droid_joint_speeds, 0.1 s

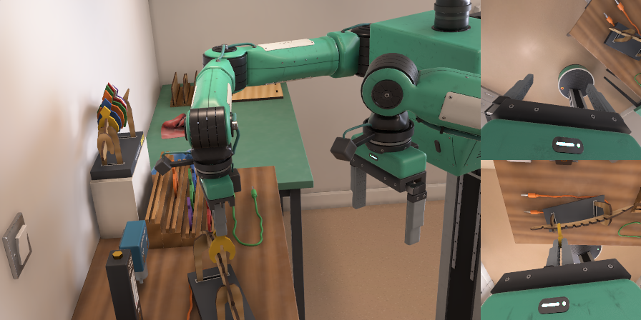R joints 94 7 -90 69 -86 92 -103, 662 42 245, -1 -1 -100, -26 -97 1, 5. L joints 115 62 -95 107 -74 102 -134, 528 350 374, 0 -1 -100, -1 -100 1, 110. Torso joints 707. Camera 1054 951 852, -40 -81 -43, -88 47 -7

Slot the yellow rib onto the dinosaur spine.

[-0.05, -0.06, -0.04, -0.04, -0.06, -0.06, -0.04, 1.00, 0.00, 0.01, 0.00, 0.00, 0.00, 0.00, -0.01, 0.00, 0.000]
